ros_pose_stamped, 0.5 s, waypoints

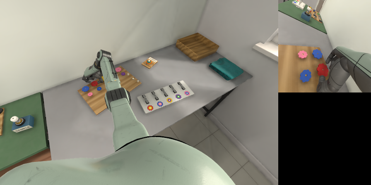R 515 586 28, 0 1 -100, -36 93 1, 32, tips 21 21 132, 21 92 133, 8 52 89, -13 48 80. Base. Head 24 54. Camera 97 30 741, 54 24 -81, 41 -91 0
pose: {position: {x: 0.5148, y: 0.5855, z: 0.0277}, orientation: {x: -0.185, y: 0.983, z: 0.003, w: 0.001}}
gripper: {position: 0.0322}
thumb: {thumb_x: 0.0214, thumb_y: 0.0207, thumb_z: 0.1320}
index: {index_x: 0.0211, index_y: 0.0916, index_z: 0.1333}
middle: {middle_x: 0.0079, middle_y: 0.0524, middle_z: 0.0894}
ring: {ring_x: -0.0133, ring_y: 0.0485, ring_z: 0.0799}
base: {forward: 0.0000, left: 0.0000, turn_left: 0.000}
head: {pan: 0.420, tilt: 0.944}

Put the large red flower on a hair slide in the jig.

pose: {position: {x: 0.5148, y: 0.5855, z: 0.0177}, orientation: {x: -0.179, y: 0.984, z: 0.001, w: -0.001}}
gripper: {position: 0.0321}
thumb: {thumb_x: 0.0213, thumb_y: 0.0205, thumb_z: 0.1321}
index: {index_x: 0.0209, index_y: 0.0916, index_z: 0.1333}
middle: {middle_x: 0.0081, middle_y: 0.0524, middle_z: 0.0890}
ring: {ring_x: -0.0133, ring_y: 0.0480, ring_z: 0.0798}
base: {forward: 0.0004, left: 0.0000, turn_left: -0.001}
